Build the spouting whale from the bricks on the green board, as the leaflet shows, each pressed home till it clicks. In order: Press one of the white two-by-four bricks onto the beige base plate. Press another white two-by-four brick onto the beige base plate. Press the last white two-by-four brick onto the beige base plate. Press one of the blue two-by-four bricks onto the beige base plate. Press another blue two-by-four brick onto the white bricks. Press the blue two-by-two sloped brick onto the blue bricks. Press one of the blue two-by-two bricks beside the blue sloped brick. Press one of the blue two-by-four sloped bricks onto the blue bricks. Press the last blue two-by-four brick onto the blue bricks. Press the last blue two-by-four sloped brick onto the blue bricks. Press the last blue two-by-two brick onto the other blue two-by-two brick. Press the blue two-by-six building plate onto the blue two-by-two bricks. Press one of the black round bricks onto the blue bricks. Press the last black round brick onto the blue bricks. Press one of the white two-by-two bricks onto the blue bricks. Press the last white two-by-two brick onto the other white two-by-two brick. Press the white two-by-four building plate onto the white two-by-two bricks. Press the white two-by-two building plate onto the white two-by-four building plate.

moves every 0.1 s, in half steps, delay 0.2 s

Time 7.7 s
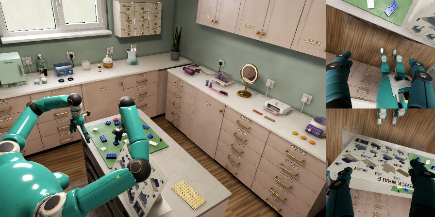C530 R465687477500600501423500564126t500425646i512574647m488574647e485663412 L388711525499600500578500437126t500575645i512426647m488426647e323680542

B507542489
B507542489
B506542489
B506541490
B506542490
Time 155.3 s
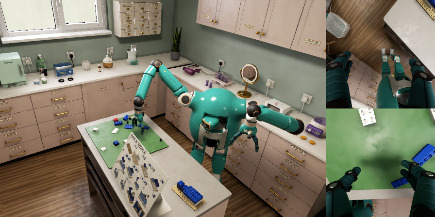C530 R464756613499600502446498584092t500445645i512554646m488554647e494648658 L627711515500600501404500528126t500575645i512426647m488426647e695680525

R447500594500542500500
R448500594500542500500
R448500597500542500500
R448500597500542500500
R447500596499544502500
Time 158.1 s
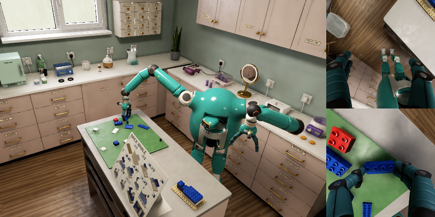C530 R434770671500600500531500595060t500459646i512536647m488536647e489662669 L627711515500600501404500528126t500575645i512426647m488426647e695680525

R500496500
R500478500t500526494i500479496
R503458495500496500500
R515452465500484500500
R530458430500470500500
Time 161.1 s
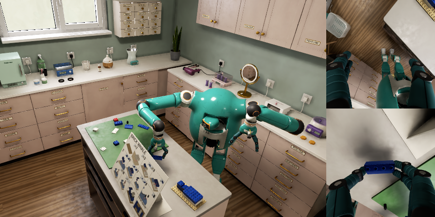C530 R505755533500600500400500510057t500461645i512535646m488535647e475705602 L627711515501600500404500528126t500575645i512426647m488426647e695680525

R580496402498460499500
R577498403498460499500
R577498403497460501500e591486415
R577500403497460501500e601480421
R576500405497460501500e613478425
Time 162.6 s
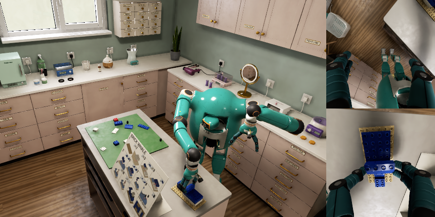C530 R548758478500600501423500436057t500461645i512535646m488535647e535702551 L627711515500600501404500528126t500575645i512426647m488426647e695680525

hold
R500500500
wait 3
R503502504
R505506507497500501500
R503506506
R501504503
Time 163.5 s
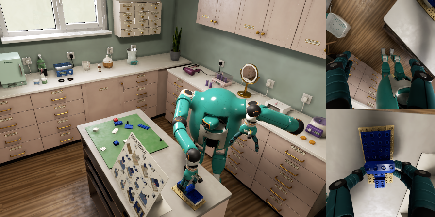C530 R548759478500600500423500436057t500461645i512535646m488535647e535703552 L627711515500600501404500528126t500575645i512426647m488426647e696680525

R502506501
R502510501
R500516500
R499522502502500501500
R498530503504500500500
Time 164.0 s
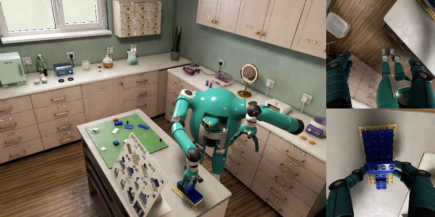C530 R549760479499600499423499436057t500461645i512535646m488535647e532704552 L627711515500600500404500528126t500575645i512426647m488426647e695680525

R498534503
R498532503
hold
hold
hold
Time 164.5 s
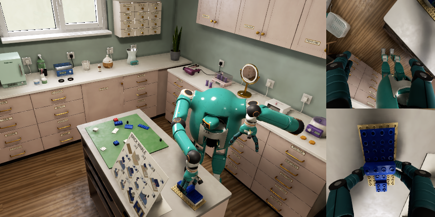C530 R549763479499600500423499436057t500461645i512535646m488536646e533706552 L627711516500600501404500528126t500575645i512426647m488426647e695680525

hold
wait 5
R501520503
R500524504504500500500
hold
hold
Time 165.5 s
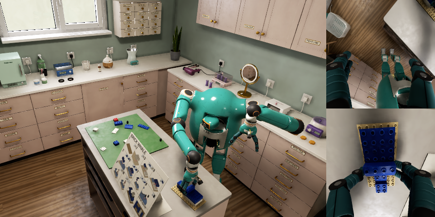C530 R549764479499600500423499436057t500461645i512535646m488535646e533706552 L627711516500600500404500528126t500575645i512426647m488426647e695680525

hold
hold
R500522504503500502500
R501522503505500503500
R501522503507500504500
R501522503506500506500
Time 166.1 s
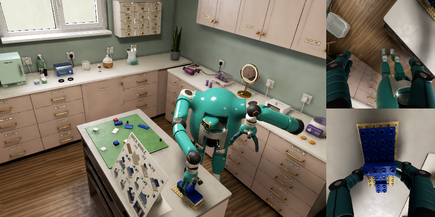C530 R549764479498600501423499436057t500461645i512535646m488535646e535705552 L627711516500600501404500528126t500575645i512426647m488426647e695680525

hold
hold
hold
R499508502498500495500
R500494500491500491500
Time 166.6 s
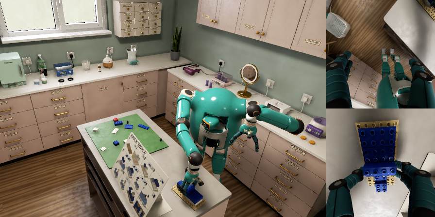C530 R549764479495600503423498436057t500461645i512535646m488535646e539704551 L627711516500600501404500528126t500575645i512426647m488426647e695680525

R500488500
R500484500
R503486499
R500496500
hold
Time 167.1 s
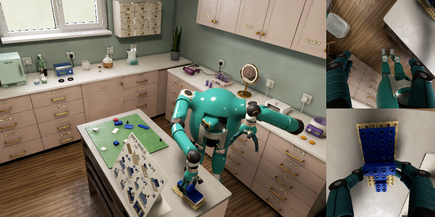C530 R549762479499600499423498436057t500461645i512535646m488535646e532705552 L627711515500600500404500528126t500575645i512426647m488426647e695680525

hold
hold
hold
R502502501
R501504503
hold
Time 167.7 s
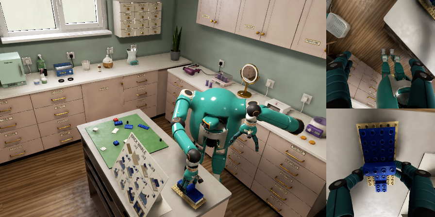C530 R549761479499600499423499436057t500461645i512535646m488535646e532705552 L627711515500600500404500528126t500575645i512426647m488426647e695680525

hold
hold
Rt500519496i500486497m500486497
Rt500506499i500495499m500495499
Rt500499500i500501500m500501500
Rt500498500i500502500m500502500
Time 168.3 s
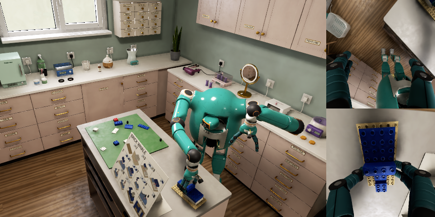C530 R549761479499600499423499436058t500460645i512535646m488535646e532705552 L627711515500600500404500528126t500575645i512426647m488426647e695680525

Rt500497500i500503500m500503500
Rt500496500i500504500m500504500
Rt500494500i500507500m500507500
Rt500497500m500506500
Rt500499500i500504500m500504500
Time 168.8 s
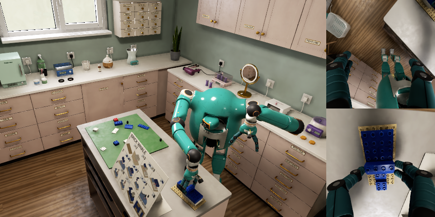C530 R549761479499600499423499436066t500456645i512539647m488539646e532705552 L627711515500600500404500528126t500575645i512426647m488426647e695680525

Rt500501500
hold
R500500500
R500496500
R500486500
R500476500
R500472500
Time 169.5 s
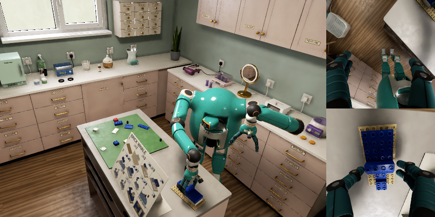C530 R549761479499600499423499436073t500454645i512544647m488544646e532705552 L627711515500600500404500528126t500575645i512426647m488426647e695680525

R502474501500502500500
R502484501500514500500
R500494500501526498500
R500500500501532498500
R499500502500534500500
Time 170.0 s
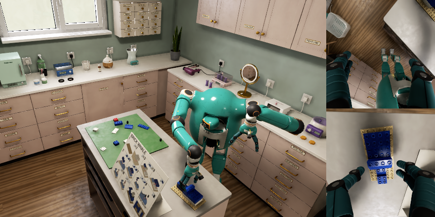C530 R549755479499600499419499441073t500454645i512544647m488544646e532702552 L627711515500600500404500528126t500575645i512426647m488426647e695680525

R499502502500534500500e493496501
R499502502501532498500
R500500500501520498500
hold
hold
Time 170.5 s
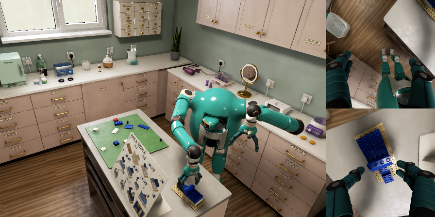C530 R549755480500600500405500468073t500454645i512544647m488544646e531701552 L627711515500600501404500528126t500575645i512426647m488426647e695680525

hold
hold
hold
R500498500
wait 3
Rt500504500i500496500m500496500
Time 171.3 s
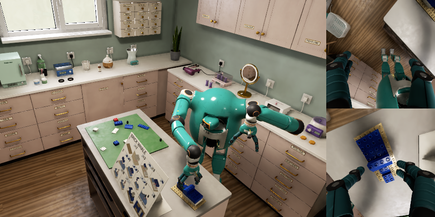C530 R549754480500600500405500469073t500454645i512544647m488544646e531701552 L627711515500600501404500528126t500575645i512426647m488426647e695680525

Rt500512500i500488500m500488500
Rt500512500i500488500m500488500
Rt500512500i500488500m500488500
Rt500512500i500488500m500488500
Rt500512500i500488500m500488500
Rt500512500i500488500m500488500
Rt500509500
